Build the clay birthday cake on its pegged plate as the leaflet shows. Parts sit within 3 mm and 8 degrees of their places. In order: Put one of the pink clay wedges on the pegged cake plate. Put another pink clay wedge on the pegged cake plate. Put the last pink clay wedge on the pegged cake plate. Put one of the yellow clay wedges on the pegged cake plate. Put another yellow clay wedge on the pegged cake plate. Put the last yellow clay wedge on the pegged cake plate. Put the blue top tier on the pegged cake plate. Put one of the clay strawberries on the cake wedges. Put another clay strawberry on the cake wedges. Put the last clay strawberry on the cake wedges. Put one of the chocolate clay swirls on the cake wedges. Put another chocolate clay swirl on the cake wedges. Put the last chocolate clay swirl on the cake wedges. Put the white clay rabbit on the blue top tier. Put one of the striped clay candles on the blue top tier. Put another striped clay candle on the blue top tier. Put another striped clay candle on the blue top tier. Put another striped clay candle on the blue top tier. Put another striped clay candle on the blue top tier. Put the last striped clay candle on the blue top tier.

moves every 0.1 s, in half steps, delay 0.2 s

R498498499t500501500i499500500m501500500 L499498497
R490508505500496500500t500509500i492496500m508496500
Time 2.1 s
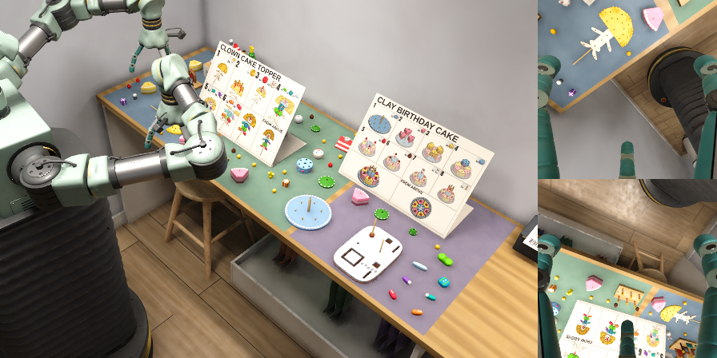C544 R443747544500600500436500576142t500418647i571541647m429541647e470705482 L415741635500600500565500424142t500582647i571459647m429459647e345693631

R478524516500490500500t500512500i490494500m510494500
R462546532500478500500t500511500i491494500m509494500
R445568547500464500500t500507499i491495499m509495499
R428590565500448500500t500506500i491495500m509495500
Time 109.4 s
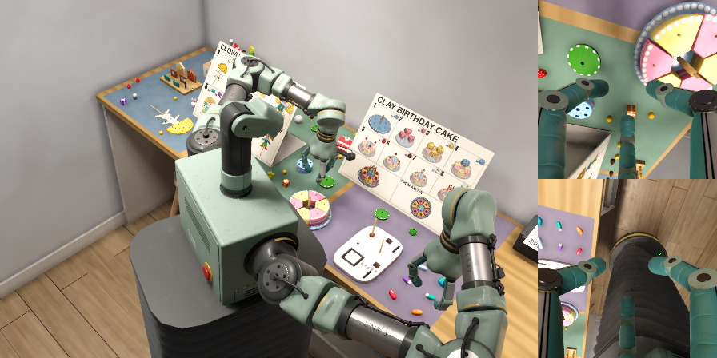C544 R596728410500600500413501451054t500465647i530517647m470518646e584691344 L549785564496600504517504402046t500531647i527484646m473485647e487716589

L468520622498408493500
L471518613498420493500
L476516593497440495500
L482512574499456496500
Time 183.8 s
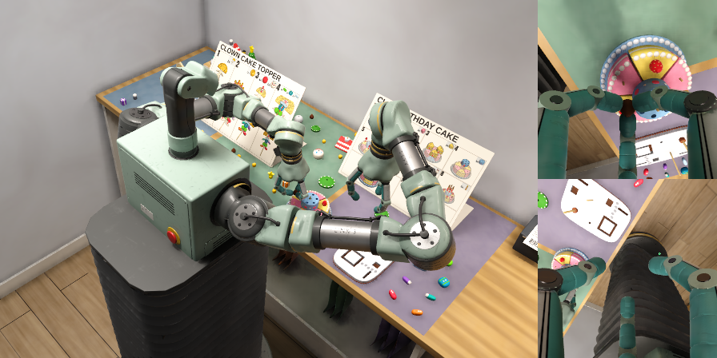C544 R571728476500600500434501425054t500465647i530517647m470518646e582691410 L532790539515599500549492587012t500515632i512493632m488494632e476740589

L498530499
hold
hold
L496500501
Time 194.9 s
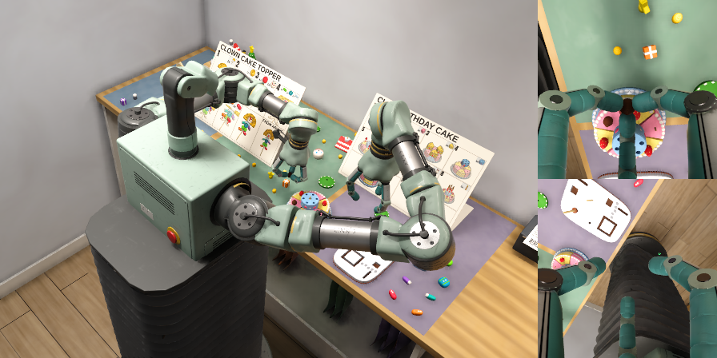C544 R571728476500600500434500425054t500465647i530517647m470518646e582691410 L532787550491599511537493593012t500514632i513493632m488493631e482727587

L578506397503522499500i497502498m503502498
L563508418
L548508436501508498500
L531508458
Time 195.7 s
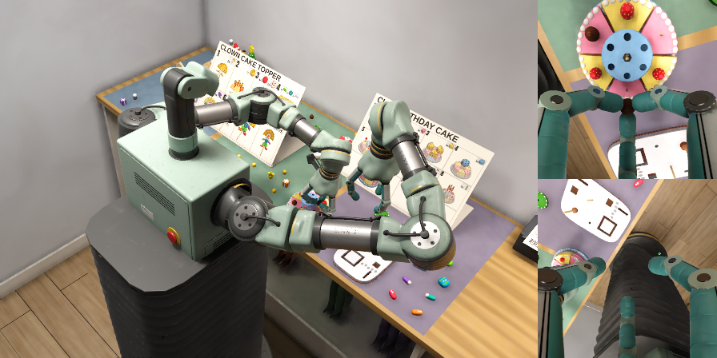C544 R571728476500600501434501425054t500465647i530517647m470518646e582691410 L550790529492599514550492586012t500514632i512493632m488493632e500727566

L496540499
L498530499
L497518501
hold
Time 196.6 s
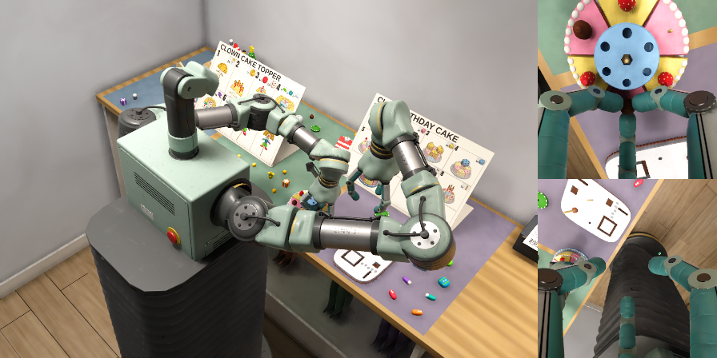C544 R571728476500600500434501425054t500465647i530517647m470518646e582691410 L549796529493599514550492586012t500514632i512493632m488493632e500732565

L496496501
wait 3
L496506501500498500500
L496512501
L496518501
L497516501
hold
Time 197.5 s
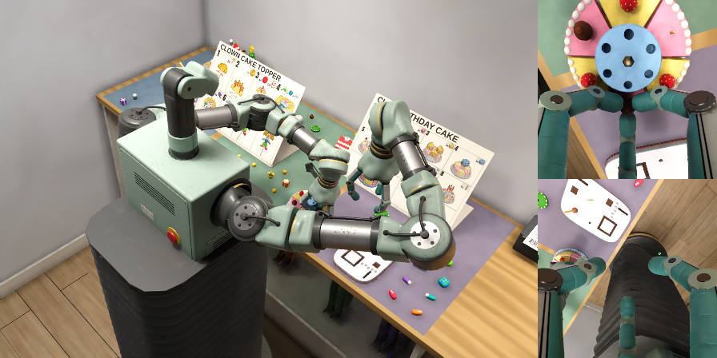C544 R571728476500600500434501425054t500465647i530517647m470518646e582691410 L549798529492599514550492586012t500514632i512493632m488493632e500733565

hold
L496500499
hold
hold
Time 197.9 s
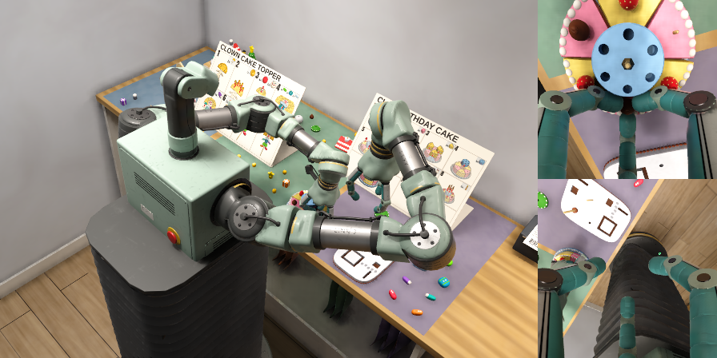C544 R571728476500600500434501425054t500465647i530517647m470518646e582691410 L549799529492599514550492586012t500514632i512493632m488493632e500734565

hold
L498494499i498501499m502502499
L498492499t500499500i499500500m501501500
L498490499t500501500i501500500m499500500
L498488499t500502500i502499500m498499500
Lt500504500i503498500m497498500
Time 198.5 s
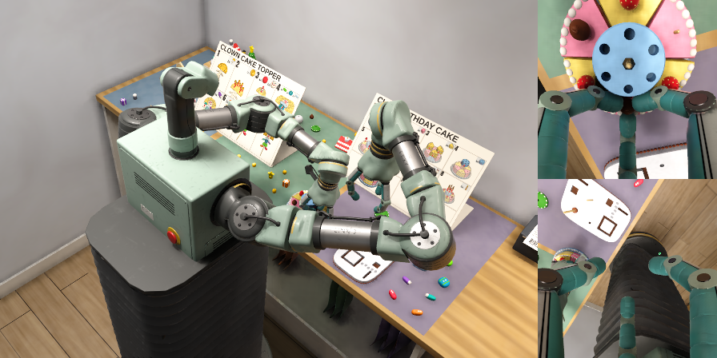C544 R571728476500600500434501425054t500465647i530517647m470518646e582691410 L549799529492599514550492586012t500514632i512493632m488494632e500733565

Li503498500
L496494501m498498500
Lt500501500m498499500
Lt500501500m499499500
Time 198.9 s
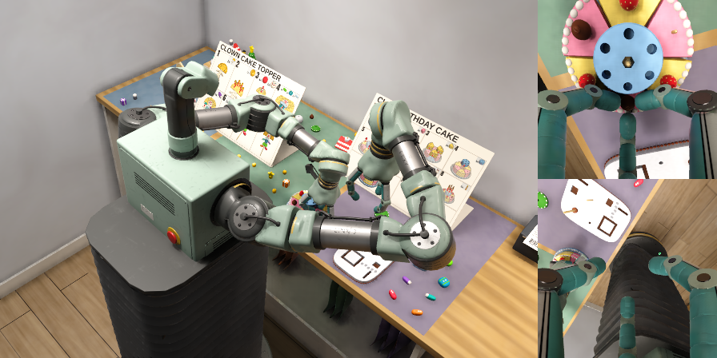C544 R571728476500600500434501425054t500465647i530517647m470518646e582691410 L549798529492599514550492586020t500518633i516491632m485492632e500733565

hold
L498496499
L498484499
L498468499
L498448499
L496434501e503462505
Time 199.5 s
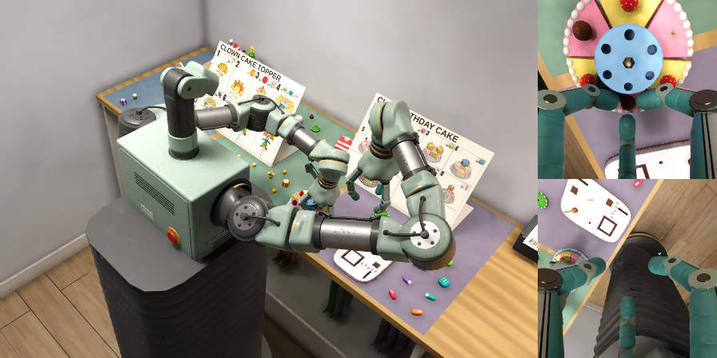C544 R571728476500600500434501425054t500465647i530517647m470518646e582691410 L549797529492599514550492586022t500519632i516491632m484491632e500732566

L496432501e503462503
L496438501
L496456499
hold
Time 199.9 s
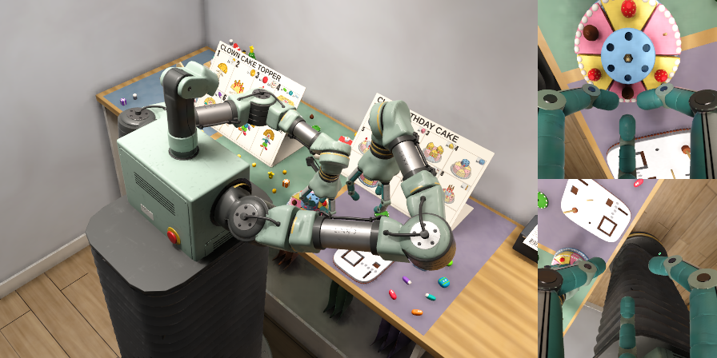C544 R571728476500600501434501425054t500465647i530517647m470518646e582690410 L549789529492599514550492586022t500519632i516491632m484491632e500726566

hold
L498494499
hold
hold
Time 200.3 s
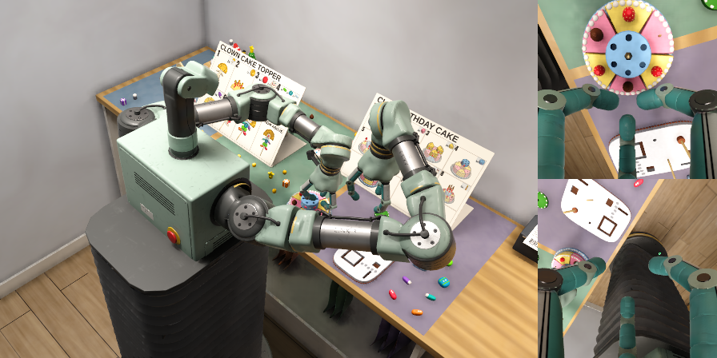C544 R571728476500600501434501425054t500465647i530517647m470518646e582690410 L549785529492599514550492586022t500519632i516491632m484491632e500724567

R496496501
R496486501e501492503 L496488501e501492496
R496470501e501474503 L496470501e501476496
R496450501e501454503 L496450501e501454496
R496434501e499440502 L498434499e501438496
R496428499e499436502 L498428499e503434497
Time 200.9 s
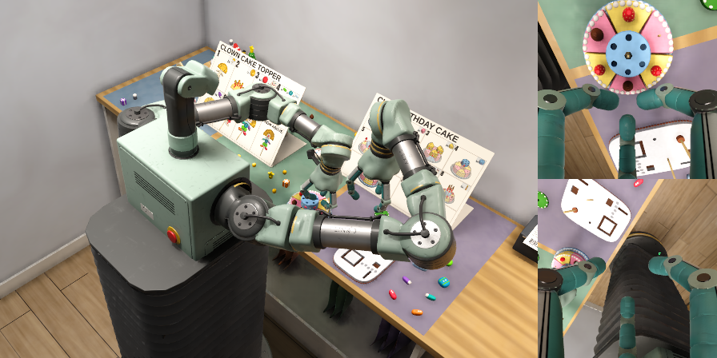C544 R571726476500600500434500425054t500465647i530517647m470518646e582688410 L549783529492599514550492586022t500519632i516491632m484491632e500721567

R496430499e499438502 L498432499e503436497
R498444499e502446501 L498444499e501446496
R497464501e502460501 L497462501
Re504480501
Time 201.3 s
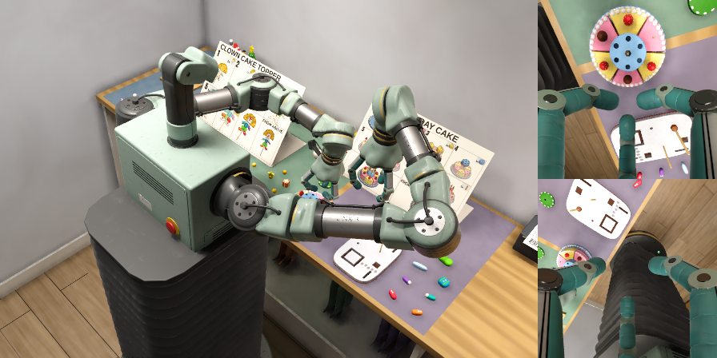C544 R571716476500600501434501425054t500465647i530517647m470518646e581678410 L549773529492599514550492586022t500519632i516491632m484491632e500712567

L496492501
hold
hold
hold
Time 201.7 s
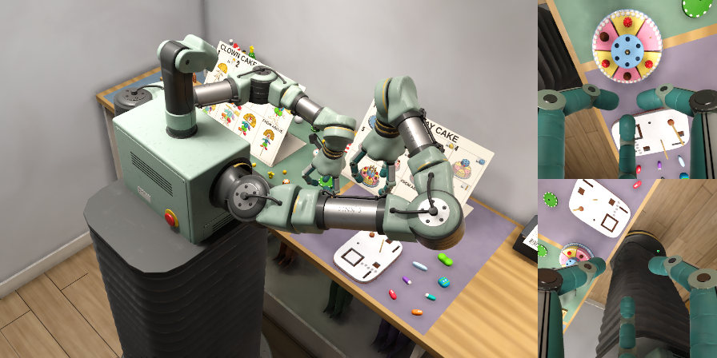C544 R571713476500600500434501425054t500465647i530517647m470518646e582676410 L549770529492599514550492586022t500519632i516491632m484491632e500709567

B500501498
B499503492
B498507482
B496512471
B495517460
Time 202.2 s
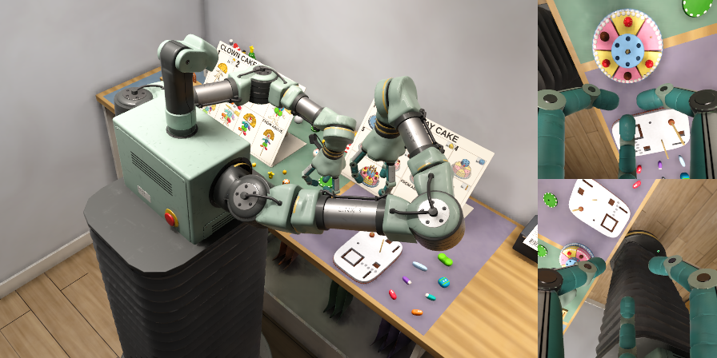C544 R571713475500600500433500426054t500465647i530517647m470518646e579676408 L549770528492599514551492586022t500519632i516491632m484491632e501709566

B494520451
B494523443
B493527436
B493530428
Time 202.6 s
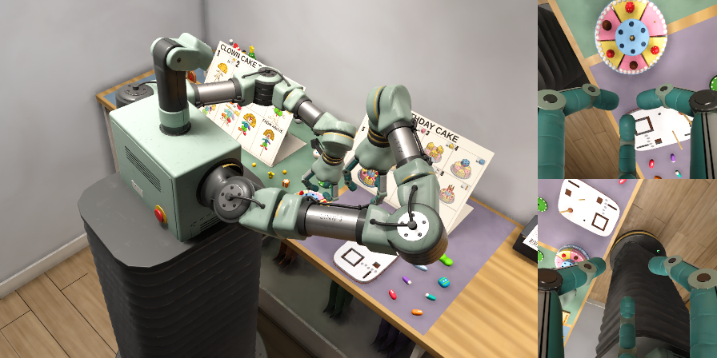C544 R563713465500600500425501434054t500465647i530517647m470518646e563675397 L548769520494599515560492579022t500519632i516491632m484491632e506709564

R497496501 B492532422
B492534418
B492535415
B492536412
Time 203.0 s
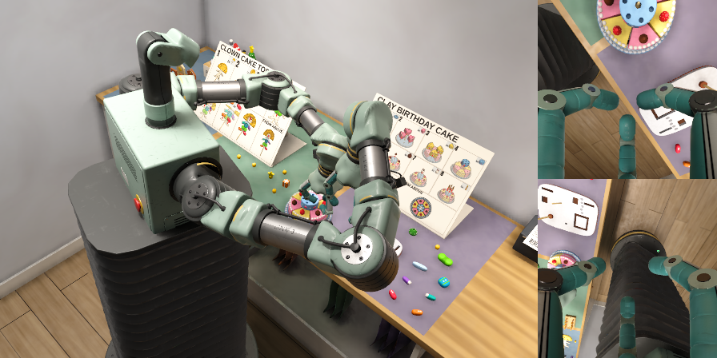C544 R550713450500600500413500450054t500465647i530517647m470518646e534675383 L546770507497599515575492566022t500519632i516491632m484491632e512709558

B492536411
B491537412
B491536414
B492535416
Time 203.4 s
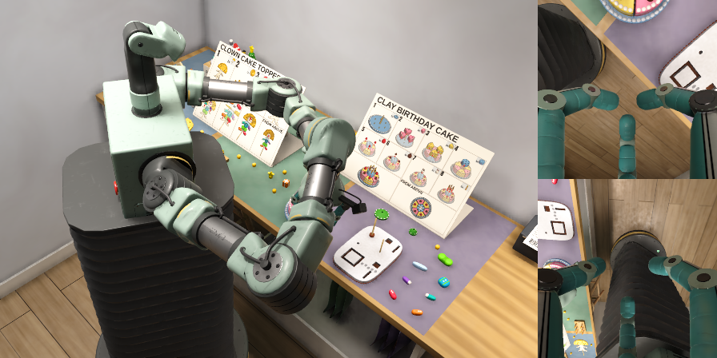C544 R529713435501600500404501473054t500465647i530517647m470518646e497675374 L539770492501599516589492546022t500519632i516491632m484491632e519709549

B493533420
B493531425
B493528432
B493525440
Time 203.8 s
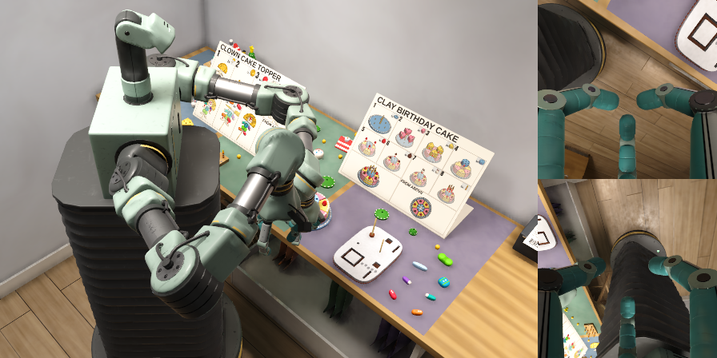C544 R506713428501600500400501495054t500465647i530517647m470518646e462676375 L529769480505599515597492524022t500519632i516491632m484491632e522709540

B494521448
B495517457
B496513466
B497510477
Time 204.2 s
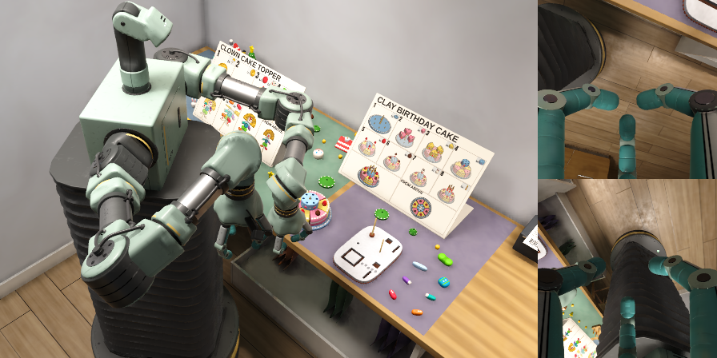C544 R489713425501600500401501511054t500465647i530517647m470518646e439676379 L520770473507599514599492508022t500519632i516491632m484491632e524709534

B499505487
hold
L499498502
hold
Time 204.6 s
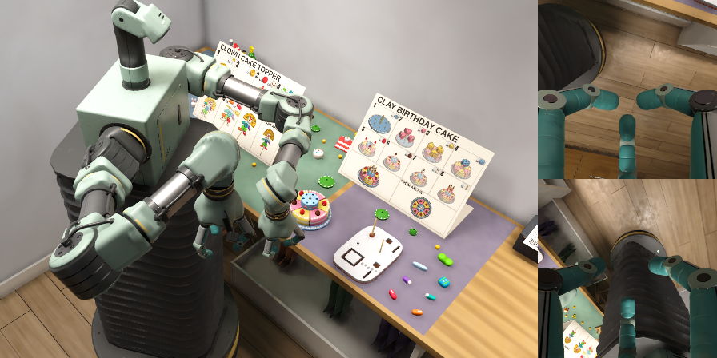C544 R483713425501600500402501517054t500465647i530517647m470518646e432676381 L517769471508599514600492502022t500519632i516491632m484491632e524709532

hold
hold
hold
hold
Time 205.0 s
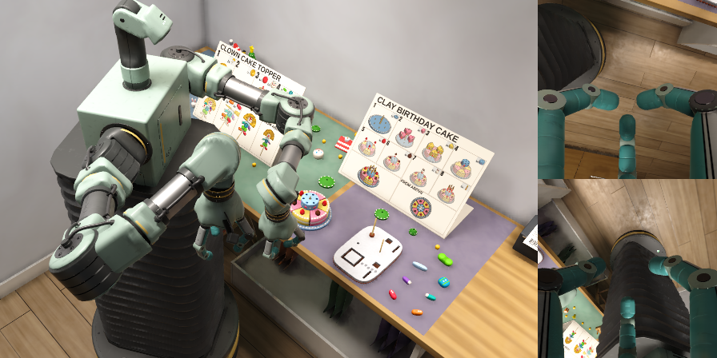C544 R484713424501600500401500517054t500465647i530517647m470518646e433675381 L517770470508599514600492502022t500519632i516491632m484491632e524709532

hold
hold
hold
hold
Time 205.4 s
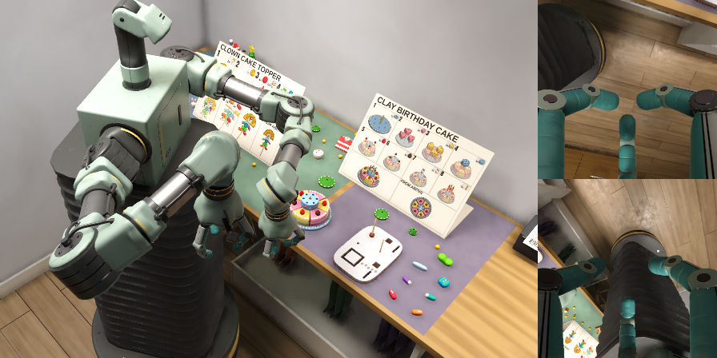C544 R484713424501600500401501517054t500465647i530517647m470518646e433675381 L517770470508599514600492502022t500519632i516491632m484491632e524709532

L505494525t500503500i503498500m497498500
L512492548
L524488582500504500500t500502500
L532486607499510502500i501499501
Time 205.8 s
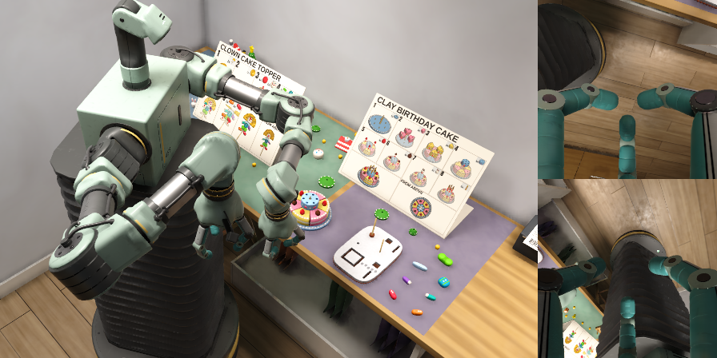C544 R483713424501600500401501517054t500465647i530517647m470518646e433675381 L518769472508599514600492502026t500522633i518490632m482489632e525709534

L542484634501520503500
L548486655501528504500
L553488671503538505500
L555494678502544507500e523482678
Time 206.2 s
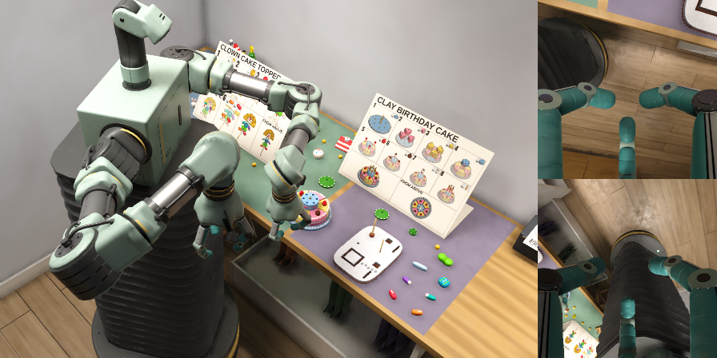C544 R484713424501600500401501517054t500465647i530517647m470518646e433675381 L524768489508599513600493495028t500522633i519489633m481489632e531707551

L558502681504550508500e510484680
L558512681503554509500e496488684
L559522679504558508500e482494682
L559532678502560507500
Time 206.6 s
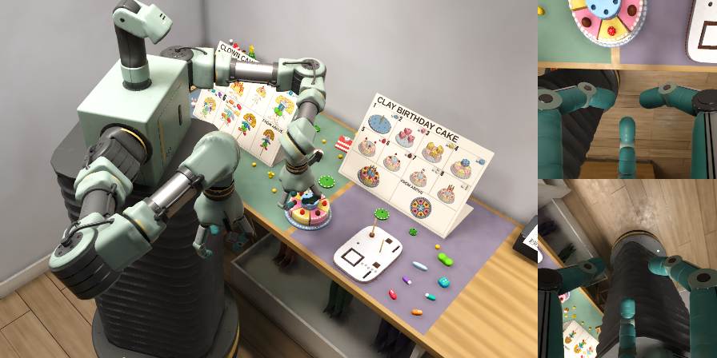C544 R484713424501600500401501517054t500465647i530517647m470518646e433676381 L532768516508599512596496471028t500522633i519489633m481489632e534704578

L560538676502564507500
L560542676503566509500
L560542676503568509500
L559538678502568507500
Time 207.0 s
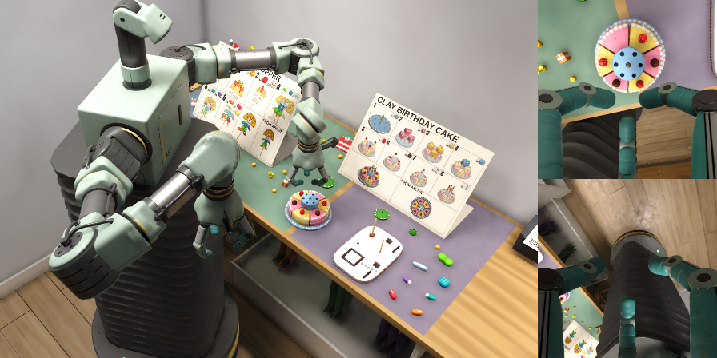C544 R484713424501600500401501517054t500465647i530517647m470518646e432676381 L541773542507599511582500443028t500522633i519489633m481489632e529704604

L559532679502568507500
L556524681502570507500
L554518682502570507500
L551512683502570507500
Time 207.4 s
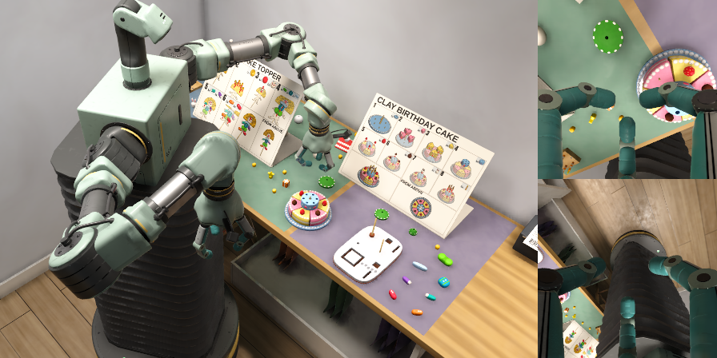C544 R484713424501600500401501517054t500465647i530517647m470518646e432676381 L550779568506599509557504418028t500522633i519489633m481489632e519703625

L547508684503568505500
L542506686503568505500
L535506688503566505500
L527506688501566504500
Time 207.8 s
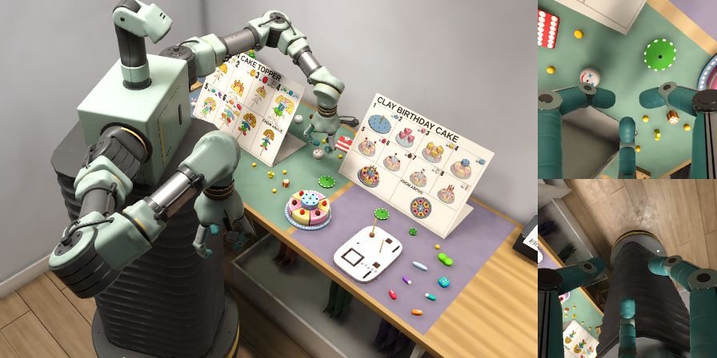C544 R484713425501600500401501517054t500465647i530517647m470518646e432676381 L558781595506600508525506404028t500522633i519489633m481489632e507701638

L516508688501562504500
L505510689501560503500
L493514687503558503500
L479518685503554503500
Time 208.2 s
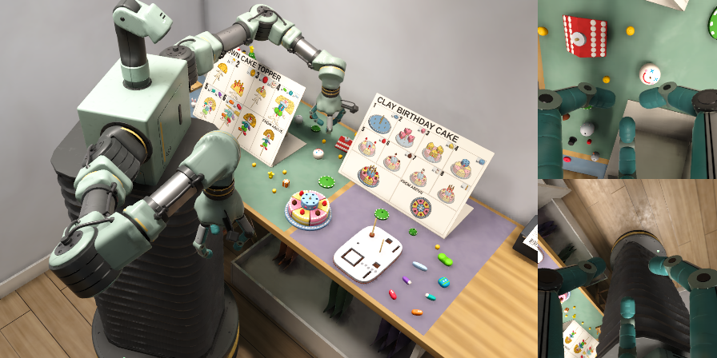C544 R484713425501600500401501517054t500465647i530517647m470518646e432676381 L562782623506600506493507400028t500522633i519489633m481489632e497702647

L469522671501548503500
L459524657501540503500
L454524634502532501500
L452522613502524501500
